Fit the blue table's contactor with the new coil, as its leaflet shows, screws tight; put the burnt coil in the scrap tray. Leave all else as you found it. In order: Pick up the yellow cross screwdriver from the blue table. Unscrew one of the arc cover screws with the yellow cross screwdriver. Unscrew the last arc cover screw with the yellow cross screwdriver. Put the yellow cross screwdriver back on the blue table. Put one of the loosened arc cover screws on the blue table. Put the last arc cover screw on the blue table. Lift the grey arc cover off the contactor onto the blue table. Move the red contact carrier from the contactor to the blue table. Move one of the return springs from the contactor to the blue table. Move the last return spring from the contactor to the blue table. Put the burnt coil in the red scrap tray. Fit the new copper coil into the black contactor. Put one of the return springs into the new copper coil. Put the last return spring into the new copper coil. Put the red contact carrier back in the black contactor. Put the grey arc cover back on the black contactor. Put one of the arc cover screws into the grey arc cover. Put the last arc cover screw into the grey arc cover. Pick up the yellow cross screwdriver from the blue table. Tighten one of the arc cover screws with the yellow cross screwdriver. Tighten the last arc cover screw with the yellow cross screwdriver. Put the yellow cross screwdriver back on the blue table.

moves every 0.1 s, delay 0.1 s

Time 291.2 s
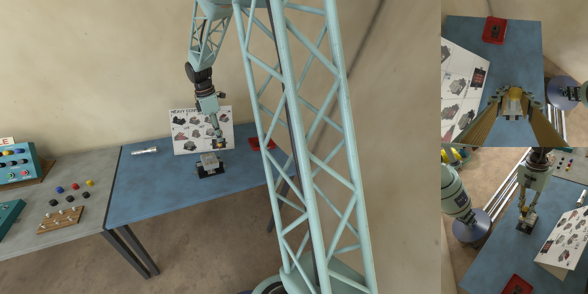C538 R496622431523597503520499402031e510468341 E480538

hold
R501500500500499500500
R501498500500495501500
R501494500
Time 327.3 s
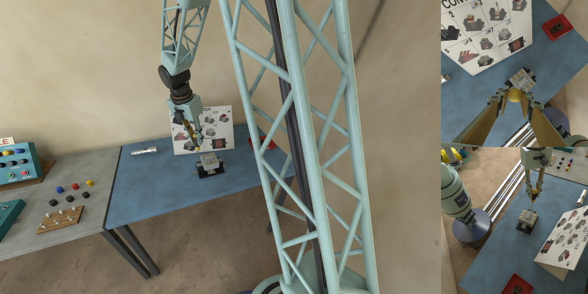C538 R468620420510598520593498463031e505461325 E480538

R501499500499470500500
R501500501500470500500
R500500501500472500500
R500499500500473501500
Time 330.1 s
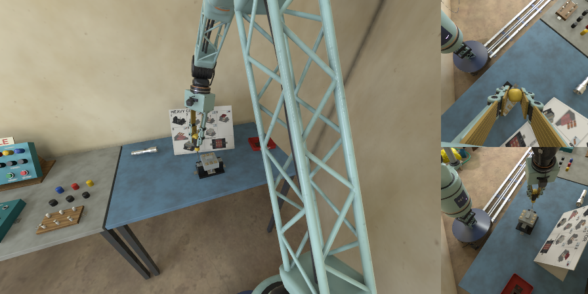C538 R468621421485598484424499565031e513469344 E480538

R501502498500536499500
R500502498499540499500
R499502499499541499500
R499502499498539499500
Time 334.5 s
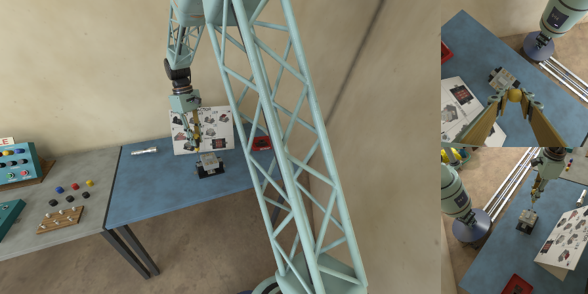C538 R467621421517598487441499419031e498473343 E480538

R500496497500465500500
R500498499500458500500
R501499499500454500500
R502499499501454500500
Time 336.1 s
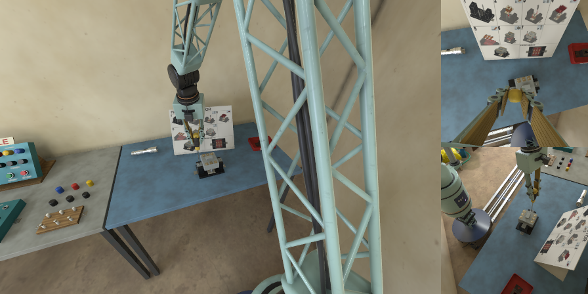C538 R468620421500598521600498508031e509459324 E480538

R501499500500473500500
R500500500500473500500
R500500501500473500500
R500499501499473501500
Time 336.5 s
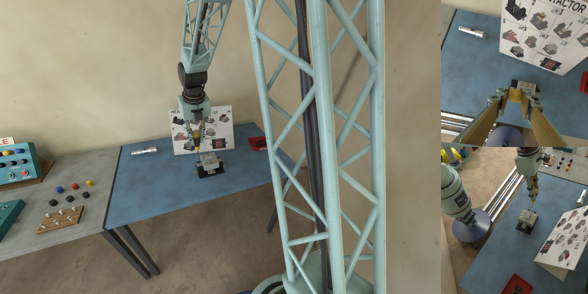C538 R468620421491598520588498548031e512459325 E480538

R500499501499473500500
R500500501500472500500
R499500500500472500500
R500500500500471501500
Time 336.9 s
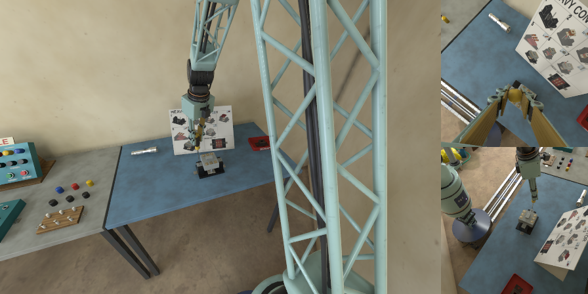C538 R468620421484598514560498580031e514460328 E480538

R500500501500469501500
R499500501499468500500
R499501501499466500500
R499501501500464500500
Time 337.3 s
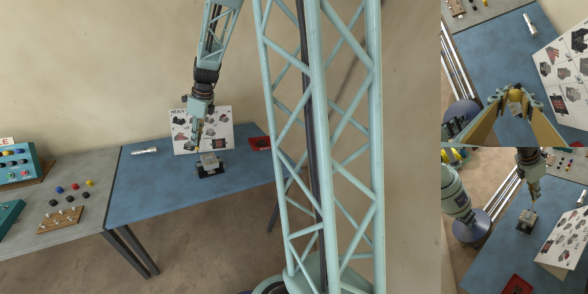C538 R468620421480598503509499600031e516462333 E480538

R499500500500462501500
R499500500500460500500
R499500500500459500500
R499500499499461500500
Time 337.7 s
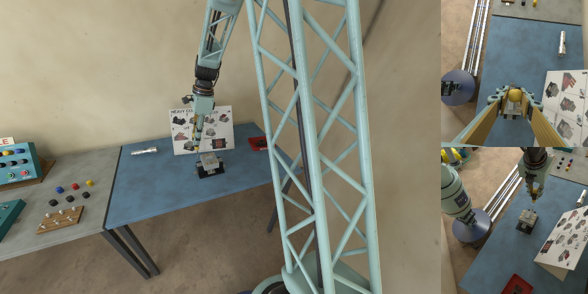C538 R467620422481598493458499591031e514466340 E480538

R500501499500465500500
R501502499500473500500
R501503499500482500500
R501504499
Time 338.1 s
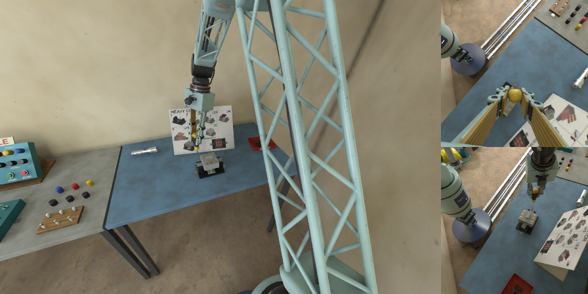C538 R468620421486598484421499561031e511470344 E480538

R501504499500501500500
R501502499500508500500
R501502499500516500500
R501502499500526499500
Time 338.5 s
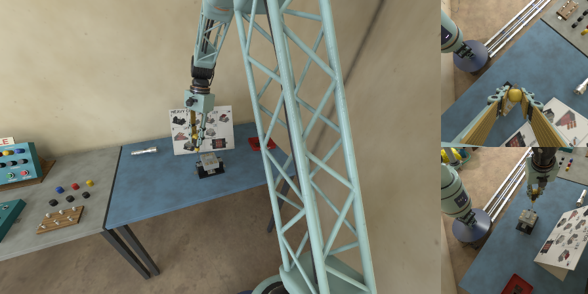C538 R468622421485598485424499565031e512469343 E480538

R501502498500534499500
R500502499499539499500
R499502499499541499500
R499502500498540499500
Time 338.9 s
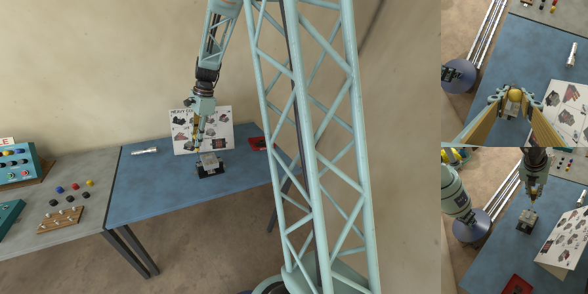C538 R468622420479598496468497595031e515464336 E480538

R499502500498538499500
R499502500498536500500
R499502500498534500500
R499502500498532500500
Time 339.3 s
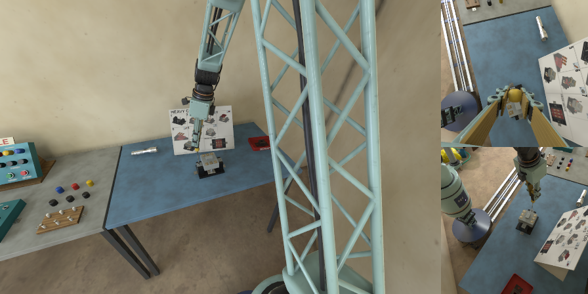C538 R468622420480598508525498597031e515461330 E480538

R499502500498530500500
R499502500499529501500
R500502500499528501500
R500502500499526501500
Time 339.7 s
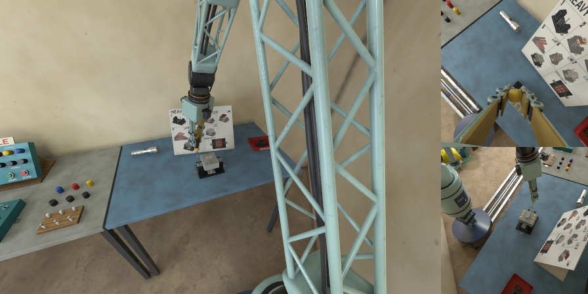C538 R467622420486598516566498575031e513459326 E480538

R499502501499526501500
R499502501499526501500
R500502501499526501500
R499502501499526501500
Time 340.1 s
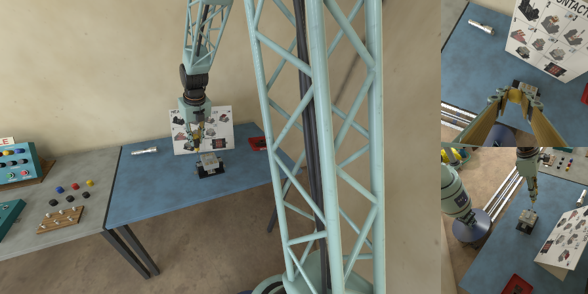C538 R467622420493598520591498542031e510459325 E480538

R499502500500526501500
R500502500500527501500
R500502501500528502500
R500502501499528502500
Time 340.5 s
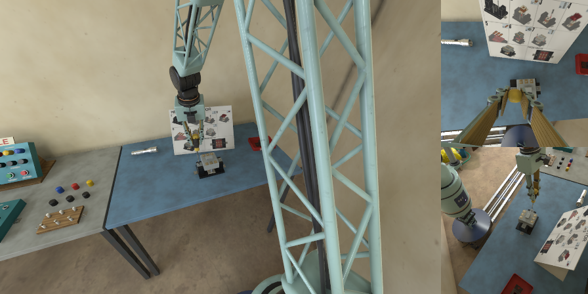C538 R467621421502598522600498502031e506460325 E480538

R500502500500528501500
R500502500500527501500
R501502500500521501500
R502502500500514502500
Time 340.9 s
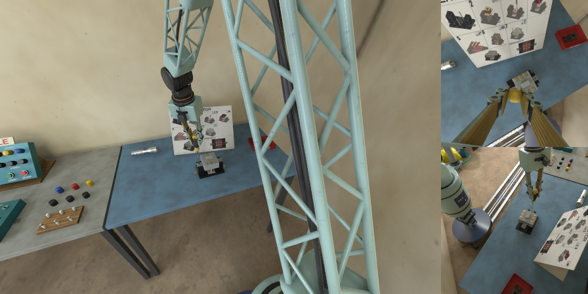C538 R467621421510598519593498463031e503462327 E480538

hold
R500502501500503500500
R500502501499502500500
hold
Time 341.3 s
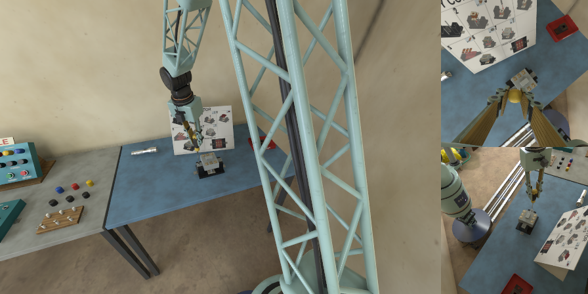C538 R467621421511598519589499455031e503462327 E480538

hold
R500502501500504500500
R499502502499509500500
R499502502499515500500
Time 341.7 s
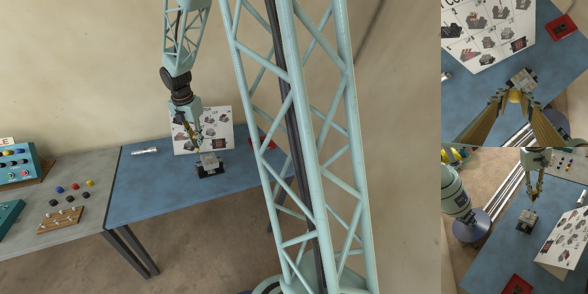C538 R467621421511598518588499452031e502463328 E480538

R500502501500521501500
R500502501501527501500
R500502501501531500500
R500502501501534500500
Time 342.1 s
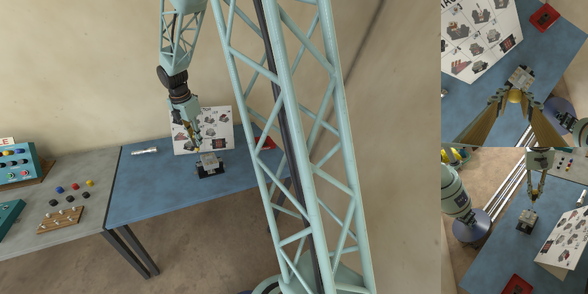C538 R467621421517598511562498422031e499466331 E480538

R501502501501535500500
R501502500501533501500
R501502500501528500500
R501502499502521500500
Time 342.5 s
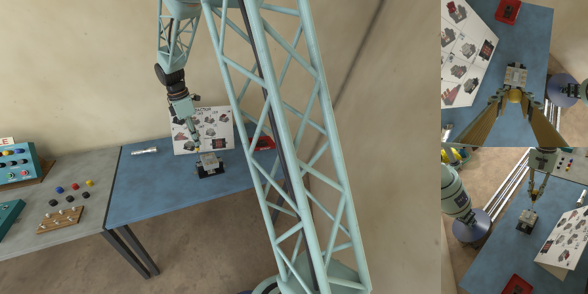C538 R467622421520598503526498403031e497469336 E480538

R501502499501516500500
R501502499501510500500
hold
hold
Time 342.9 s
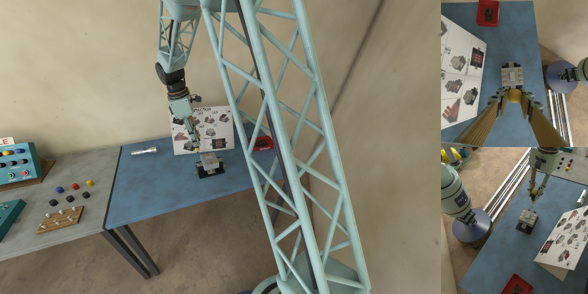C538 R467622421521598501510499400031e497469337 E480538

hold
R501500501500499500500
R501498501500496501500
R501493500500496501500
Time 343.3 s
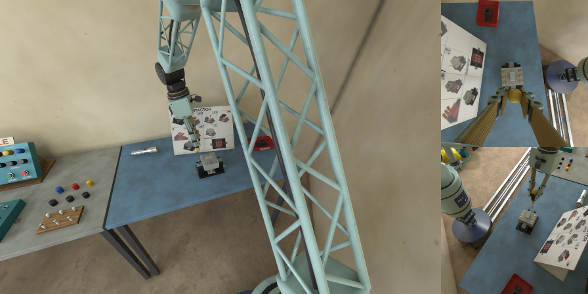C538 R468621421520598502512499401031e498469337 E480538

R501487500
R500477500
R500470501
R502466500
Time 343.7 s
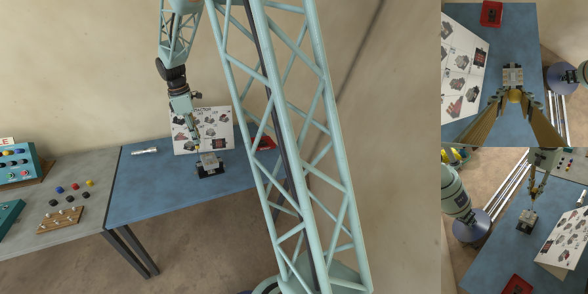C538 R468614421519598503514500401031e500466332 E480538

R504469500499500501500
R512479500499500505500
R521489499499501509500
R530502499499501514500
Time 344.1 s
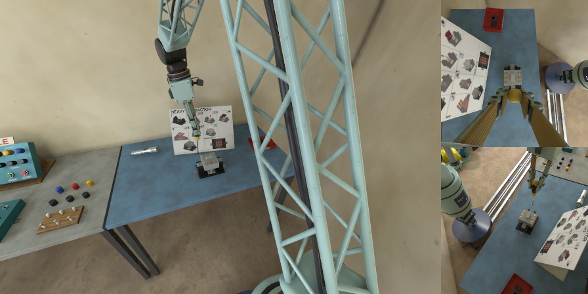C538 R473603421513599502514500401031e508461327 E480538

R535510499499501517500
R537516499499501518500
R537518499499501517500
R536520499499501516500
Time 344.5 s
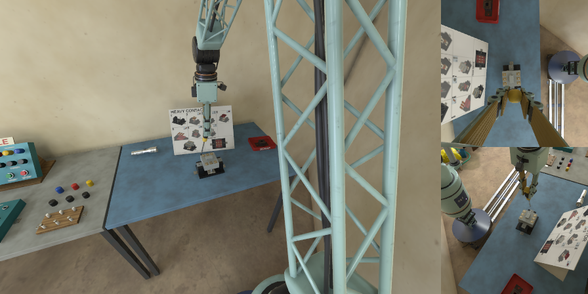C538 R486608420489599501513502401031e524457326 E480538

R536519499498502516500
R536519498498502516500
R536520499498501516500
R536520499498501516500
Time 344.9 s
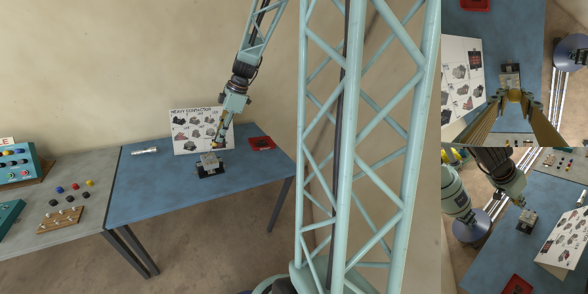C538 R502616419465594499510503401031e539460333 E480538

R536520499498501516500
R537520499499501516500
R538521498498501517500
R539521498498500518500
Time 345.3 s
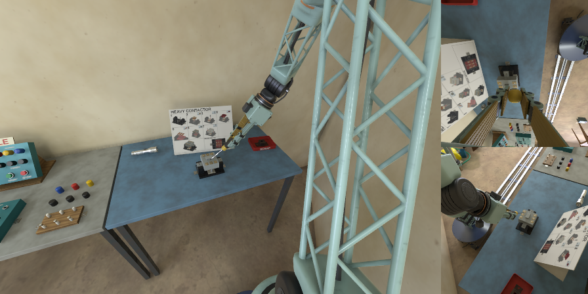C538 R520626418439580498507503400031e558468346 E480538

R539522499498500518500
R539522499497501518500
R539522499497501518500
R539523499498500518500
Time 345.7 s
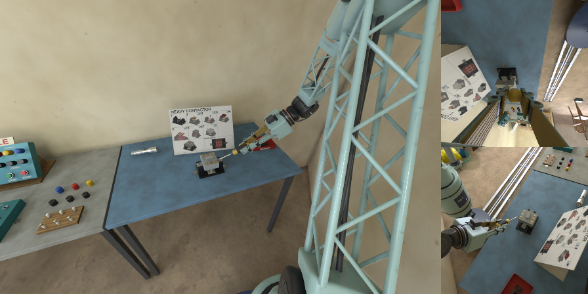C538 R535634418422562497506502400031e582485362 E480538

R537524498498500517500
R534525498497501516500
R530529498498501514500
R524533499499500512500
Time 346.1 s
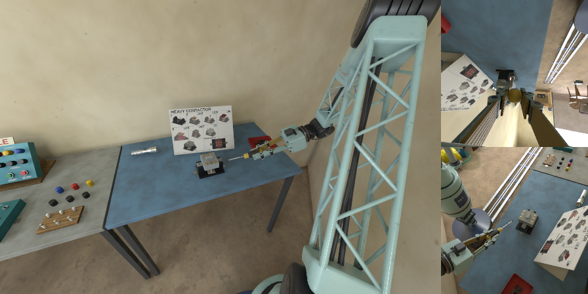C538 R551645417409541496505501400031e605509374 E480538

R515535499499500508500
R507537500
R502537500
R500537500
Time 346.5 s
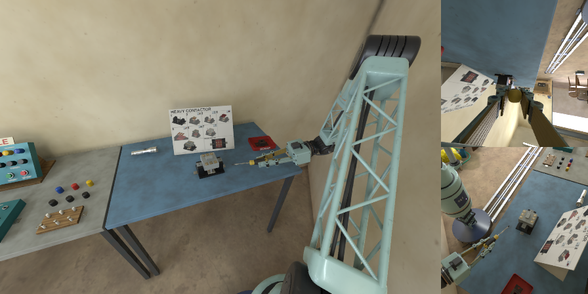C538 R557661417405530495505500400031e615528382 E480538

R499532499500501499500
R499527500
R500517500
R500508500
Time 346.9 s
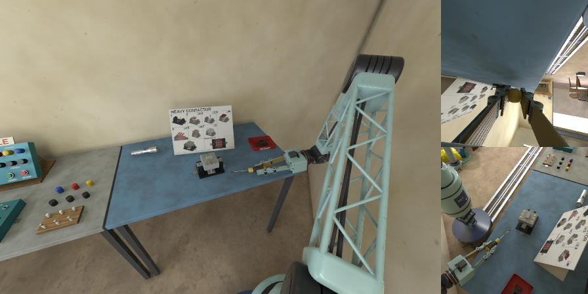C538 R557674417405530496505500400031e617538386 E480538

hold
R500501500
hold
hold
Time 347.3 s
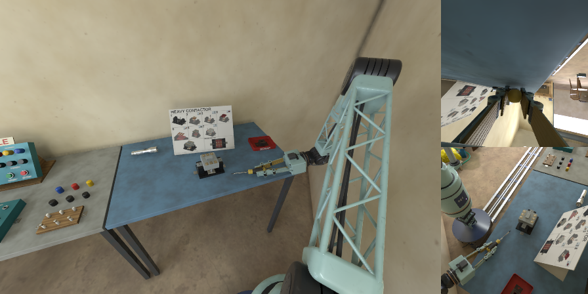C538 R557675417405531496504500400031e617537386 E480538

R500500500500499500510
R500500500500499500504
hold
hold
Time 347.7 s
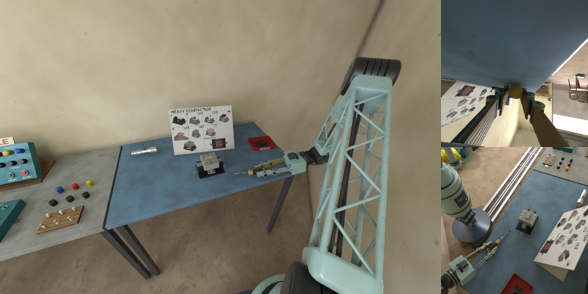C538 R557675417405532495505500400042e617538386 E480538

hold
hold
R500500500500500500514
hold
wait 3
